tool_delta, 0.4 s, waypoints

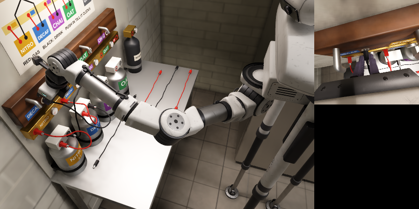R -405 582 589, -54 83 16, 32 2 95, 15. Base. Camera 987, -3 73 69, 100 4 0

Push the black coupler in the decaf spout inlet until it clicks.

R509499507500502500485 B500500500
